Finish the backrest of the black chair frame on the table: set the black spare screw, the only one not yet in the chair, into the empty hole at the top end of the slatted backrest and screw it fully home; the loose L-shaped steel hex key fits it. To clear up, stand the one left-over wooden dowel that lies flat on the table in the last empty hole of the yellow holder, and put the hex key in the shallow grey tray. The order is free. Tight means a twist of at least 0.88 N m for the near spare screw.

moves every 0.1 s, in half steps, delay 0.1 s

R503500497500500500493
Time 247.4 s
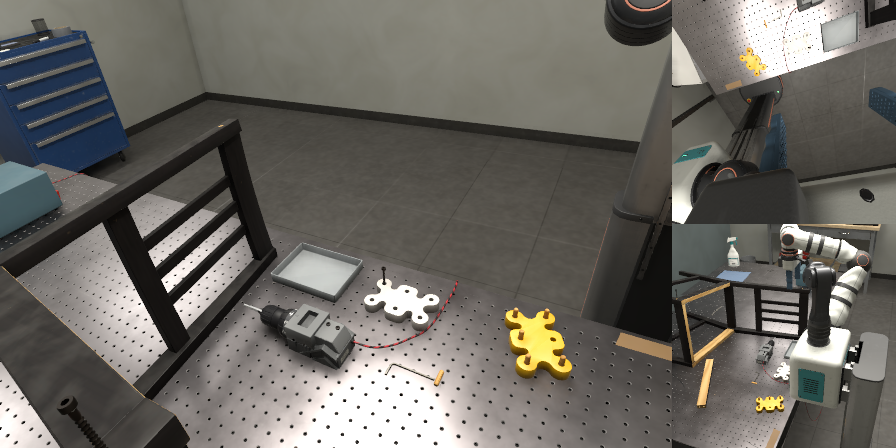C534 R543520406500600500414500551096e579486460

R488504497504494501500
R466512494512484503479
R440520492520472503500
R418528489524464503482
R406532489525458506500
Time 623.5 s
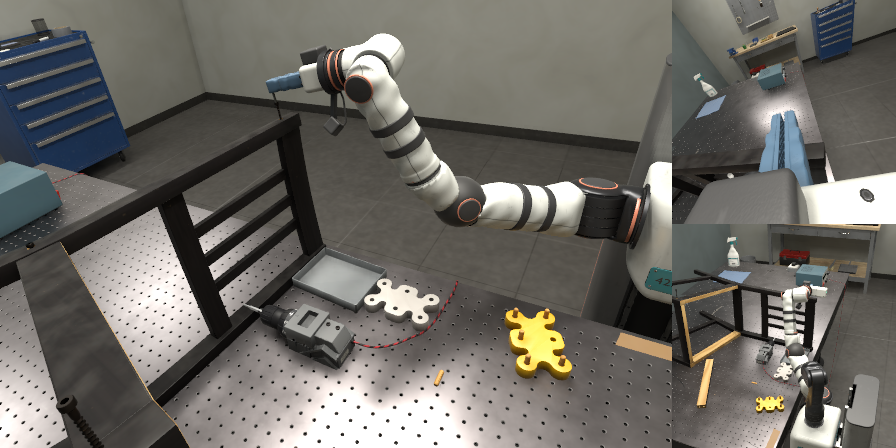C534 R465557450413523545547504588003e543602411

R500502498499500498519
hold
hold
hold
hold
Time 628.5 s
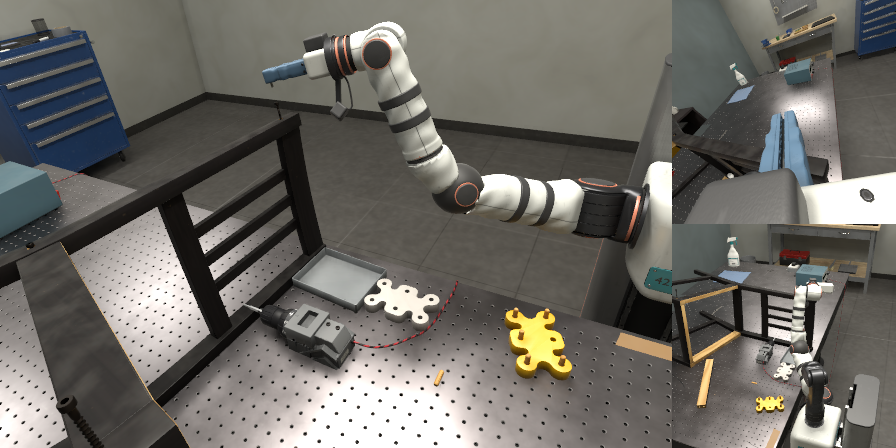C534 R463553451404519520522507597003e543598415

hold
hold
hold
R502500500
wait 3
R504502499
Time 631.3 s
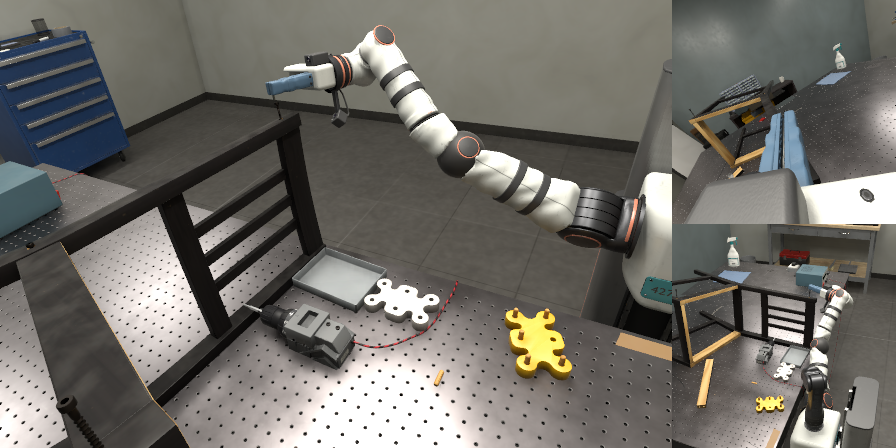C534 R464558450420494440440516578003e550593438

R505504495501502502500
hold
hold
hold
hold
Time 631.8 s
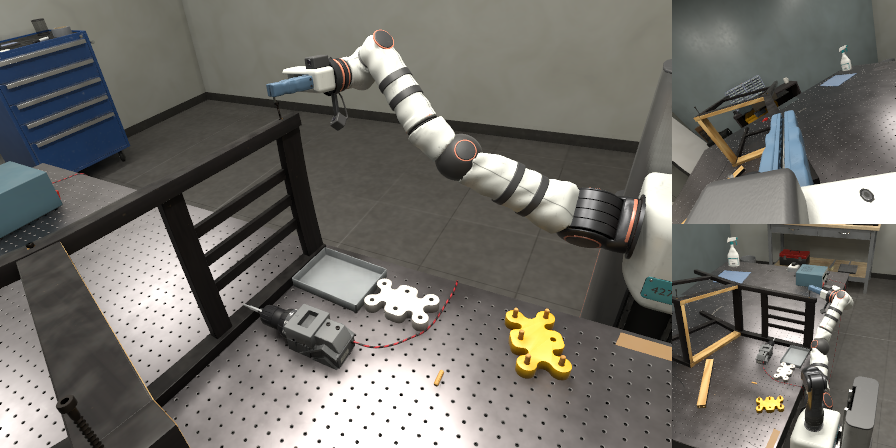C534 R464559450421493439439515578003e549595439

hold
hold
R503500495
R504500493
hold
hold
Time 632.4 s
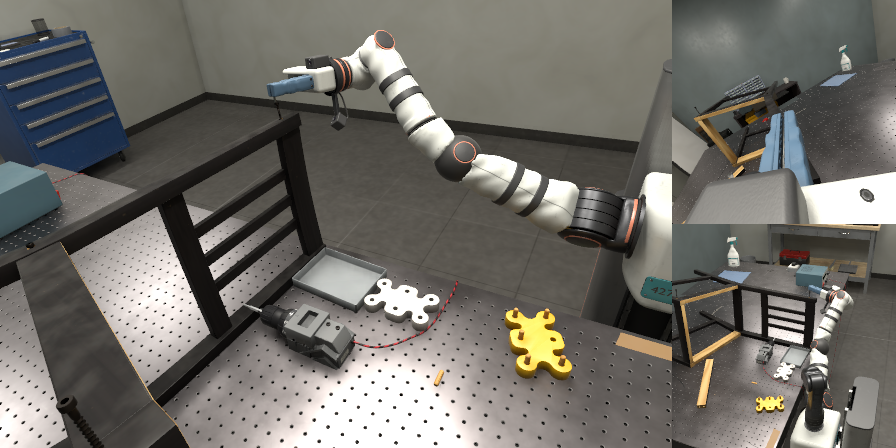C534 R464559449421493439439515578003e548596438

hold
R502502499500502500500
R504504499500504500500
R504502499500506500500
R505502497500504498500
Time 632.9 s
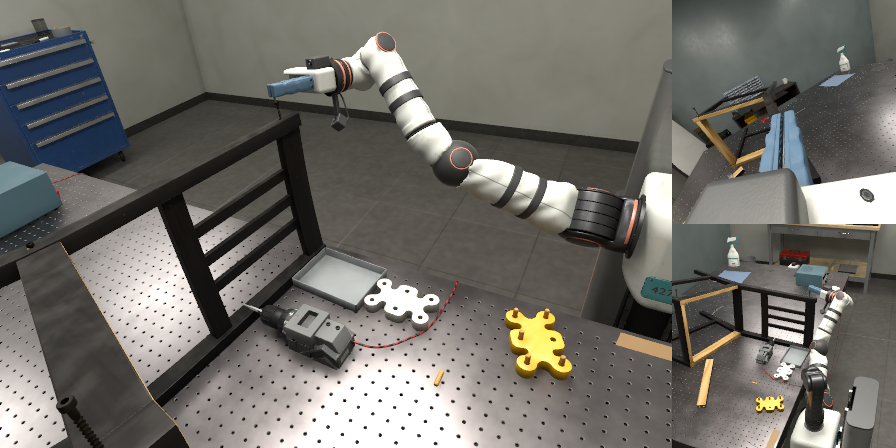C534 R464559449420493441441515579003e546601438

R507502497502504499500
R507502497503504497500
R503502497503504495500
R503502497505504495500
hold
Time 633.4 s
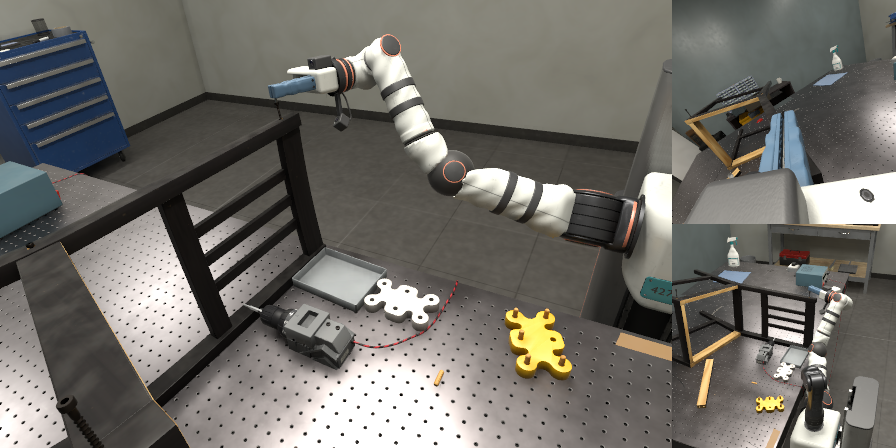C534 R465560449417497444445515582003e546601437

R505500497500500498500
hold
hold
R500502498503502495500
R501504496507502489500
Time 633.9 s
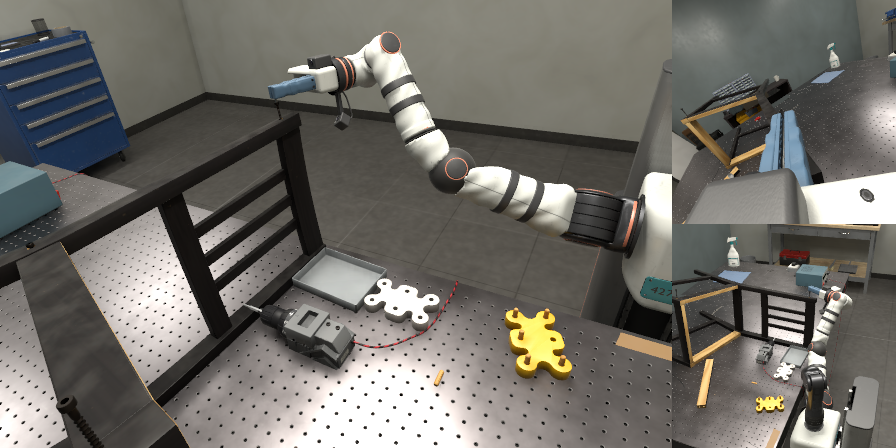C534 R465560449417499445445515582003e546599436

R501504496509504490500
R501506496509506490500
R499506498507516487500
R499506498507530487500
R498506500509544490500
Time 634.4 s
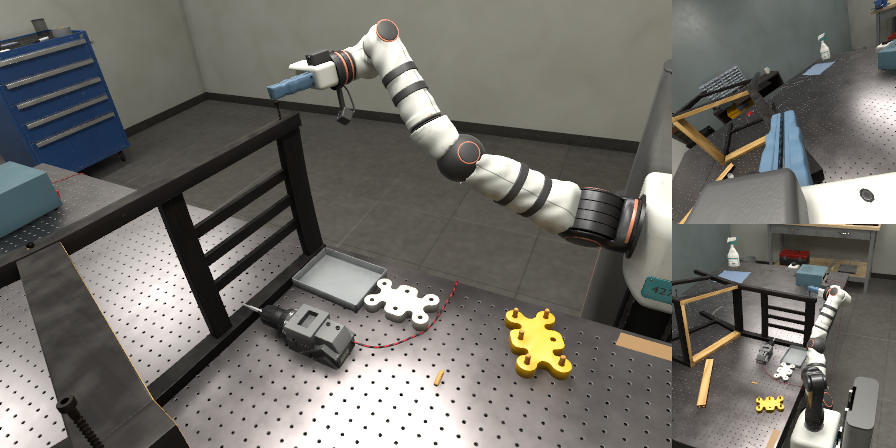C534 R464560449413509451452515587003e548594433

R498506500508554492500
R498506500508562492500
R498506501508572492500
R497506503510582490500
R499508506509586490500
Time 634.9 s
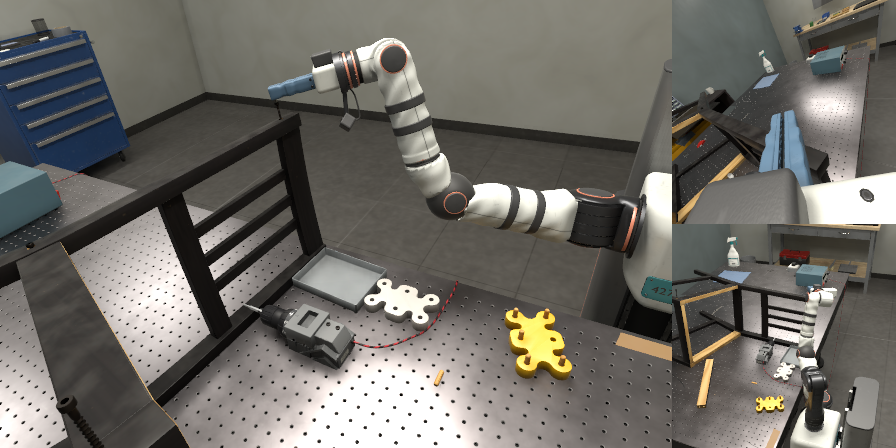C534 R464560450402518509511509599003e542608418

R501508504509580490500
R501506502508566492500
R501506502506554493500
R501506502504548493500
R502506500503534495500
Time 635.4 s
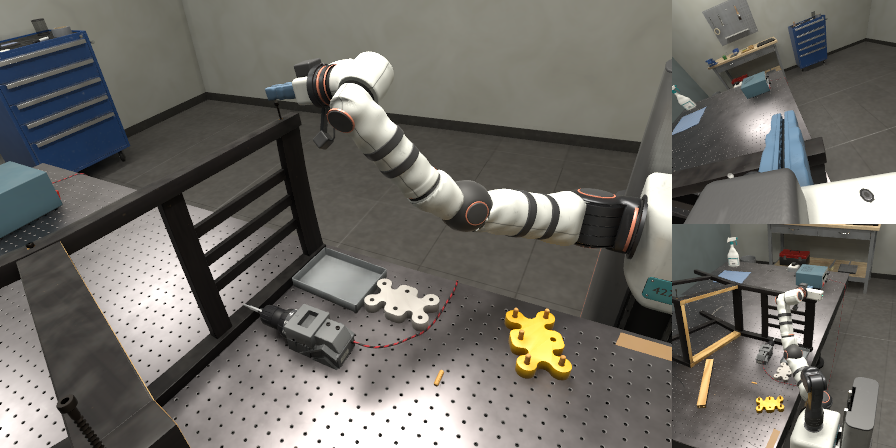C534 R464560451428521566567500574003e546598408

R502504499
R500506498496494499500
R500506498495476503500
R501504496495466503500
R501504496496466501500
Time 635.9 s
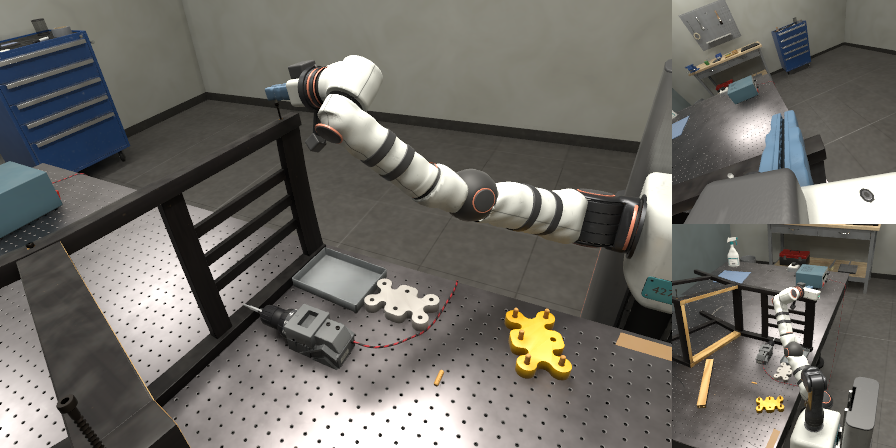C534 R464560451425521563564501577003e545602408

R501504496498472501500
R501504496498478501500
R501504496498486501500
hold
R501504496500498498500
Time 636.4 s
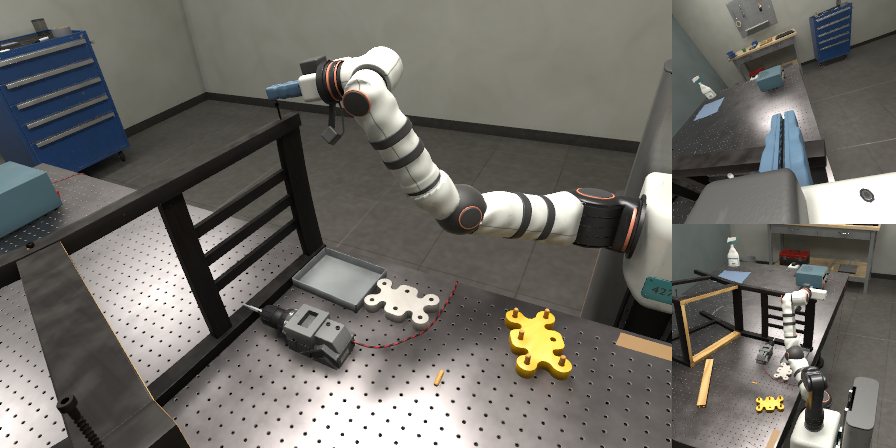C534 R464560450413520545547504588003e543606411

hold
hold
R501496496498498500500
R501490496496490499500
R501492496493456503500
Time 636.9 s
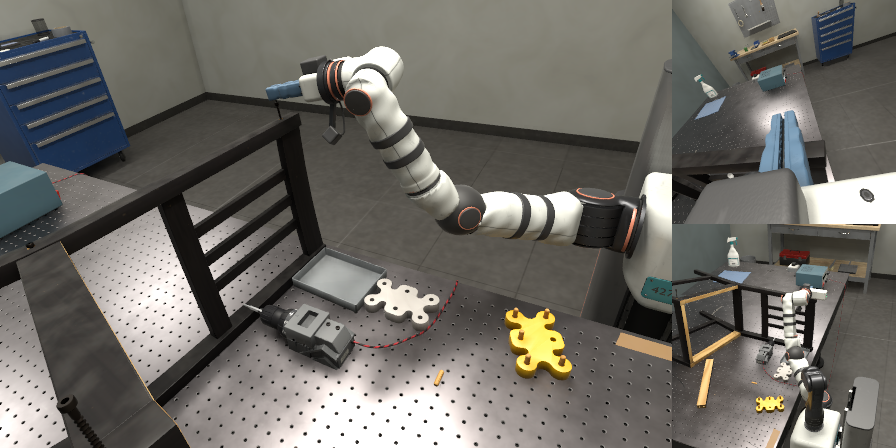C534 R464560450412521544545504589003e544604411

R499494494490420508500
R501494496489404514500
R507494496488402516500
R512494494490424518500
R511494496490452518500
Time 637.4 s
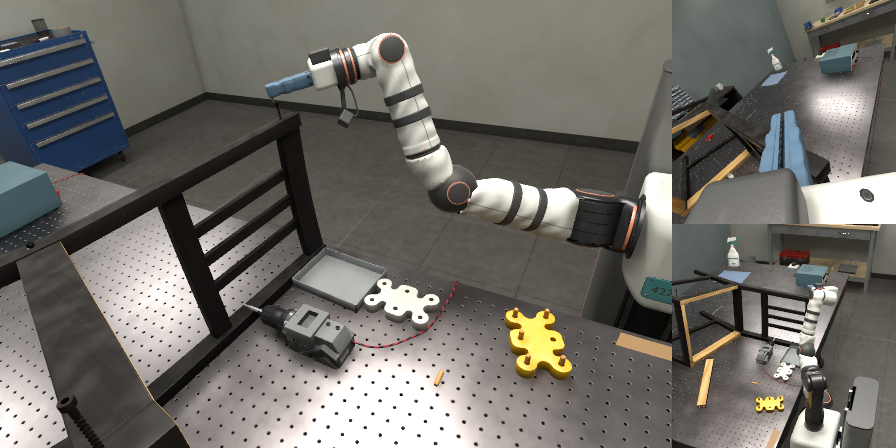C534 R463559449404515478479513597003e544601426

R507496497490466516500
R505498497489468514500
R504500501489470514500
R506500501491474514500
R504502499
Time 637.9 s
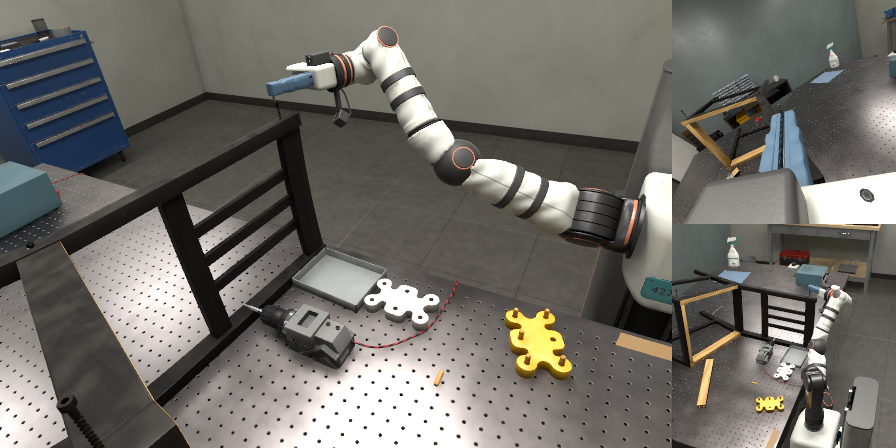C534 R464558449418497443443516581003e548595437

R505504497500500502500
R506504493
R503502495
hold
hold
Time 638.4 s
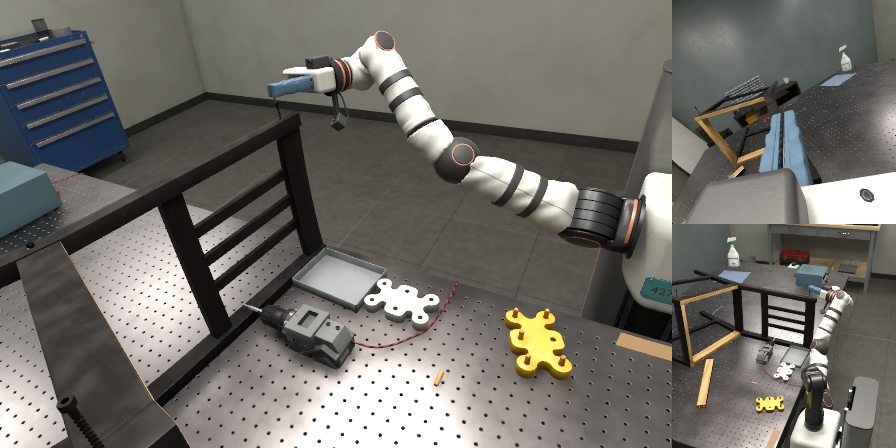C534 R464559449421493439439515577003e548596439

R503502497500502500500
R505504497500506498500
R504504499502506499500
R504502499502504500500
R506502499502504499500
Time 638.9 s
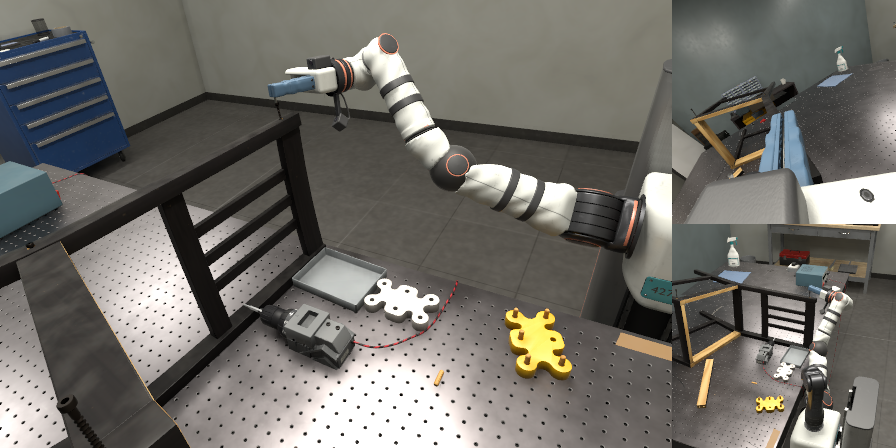C534 R465559449419493442441515580003e546601438

R506502499503504497500
R505502497503504495500
R503502497504504493500
hold
R505500497
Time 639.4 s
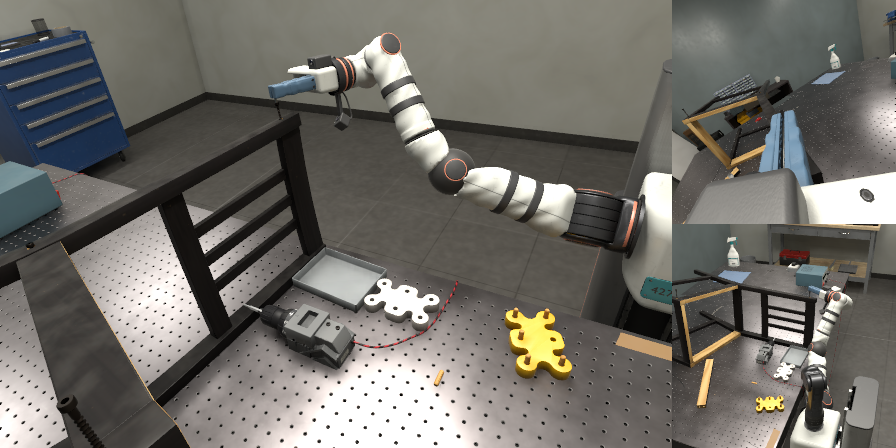C534 R465560449417498445445515582003e546600436

hold
hold
R502502499503500495500
R501504496508502492500
R501506496509504490500
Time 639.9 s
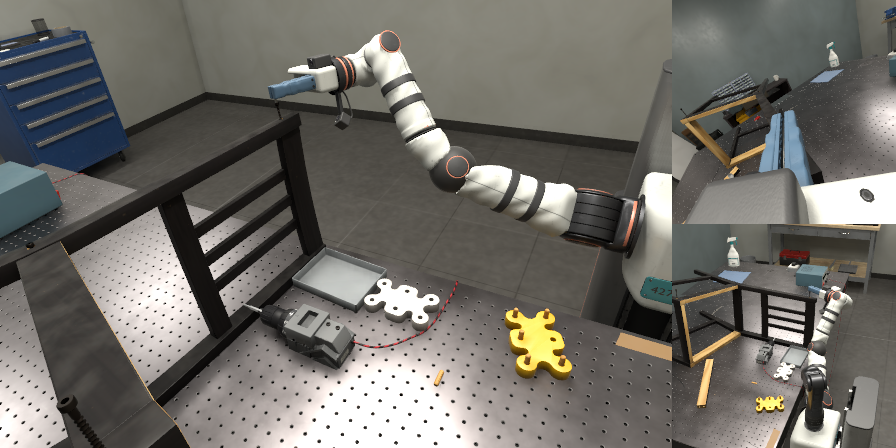C534 R465560449417500445445515582003e547598436

R501506496507506487500
R499506498507516487500
R499506498509530488500
R498508500509544490500
R498506500508554492500
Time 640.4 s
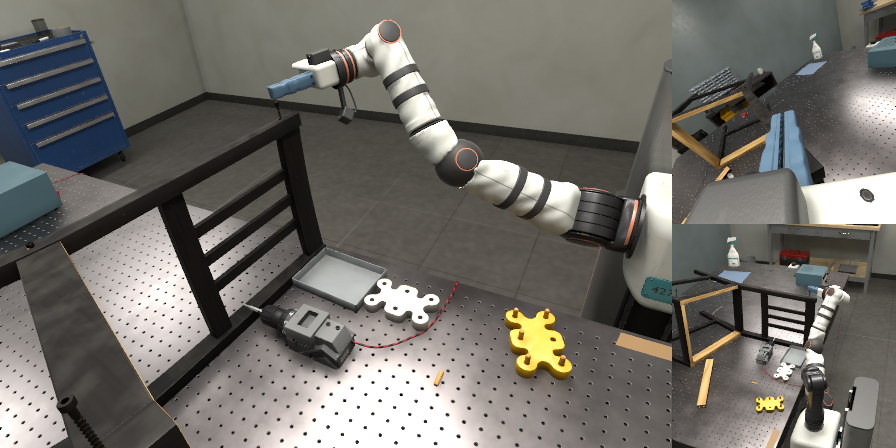C534 R464560449409513461463514592003e545600429

R498506500508562492500
R498506501509572490500
R497508503509582490500
R499508504509586490500
R501508504509582490500
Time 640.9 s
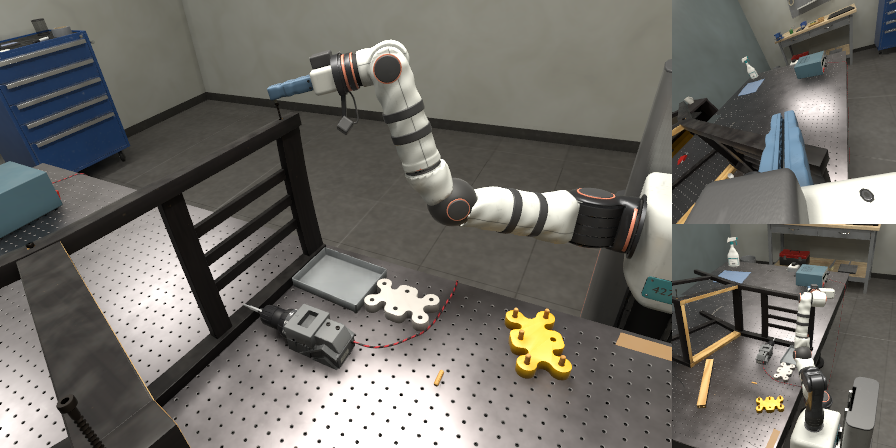C534 R464560450405519525527507596003e542607414

R501508502508566492500
R501508502506552491500
R501508502504548493500
R502506500503536495500
R500506498
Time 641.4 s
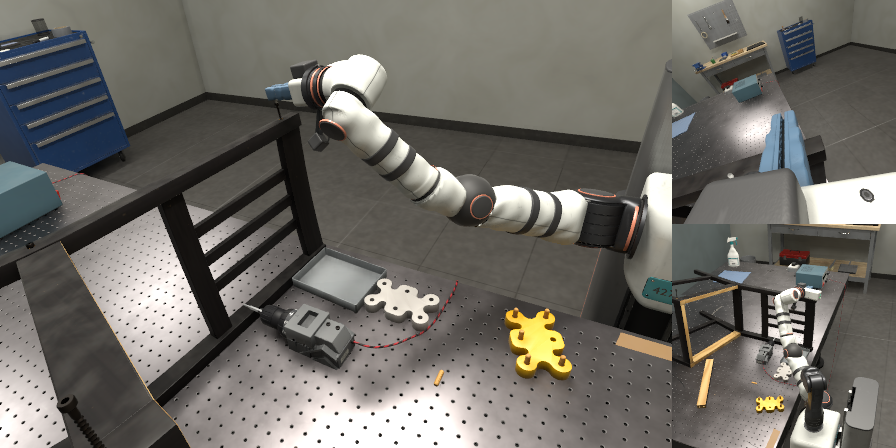C534 R464560451430520569570499571003e546598408

R500506498496492499500
R500506498495474503500
R501506496495466503500
R501506496496468501500
R501504496496474501500
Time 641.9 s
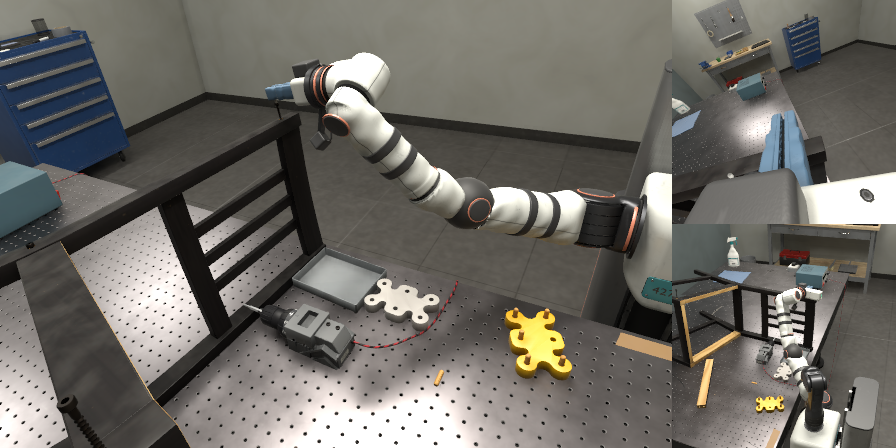C534 R464560451423521560561501579003e545602408

R501504496498476501500
R501504496498484500500
hold
hold
R501496496500498498500
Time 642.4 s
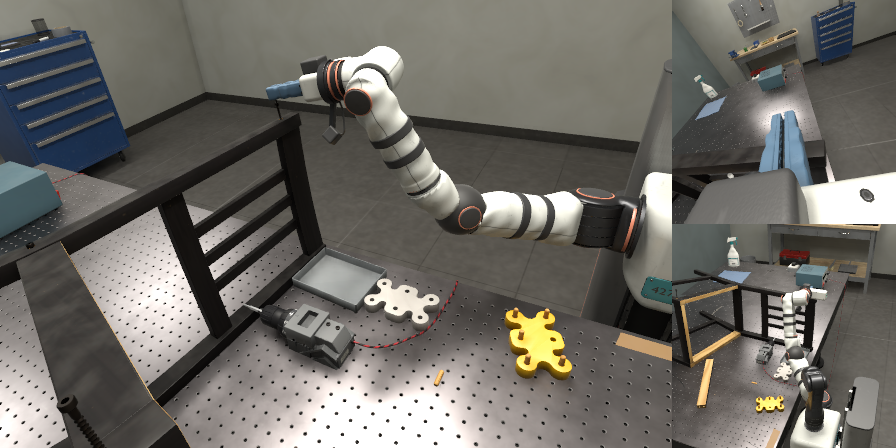C534 R464560450413520545547504588003e543606410

R501490496498488500500
R501492496493456504500
R499494494490420508500
R501494496489404512500
R507494497488404516500
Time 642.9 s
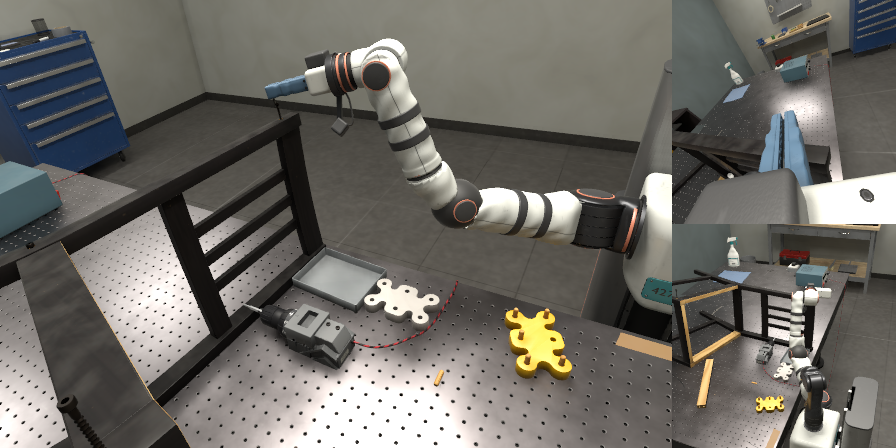C534 R463559449402519505507509599003e543603422

R511494496490426518500
R512494494490452518500
R507496496490466516500
R504498499489468514500
R503500503489470514500
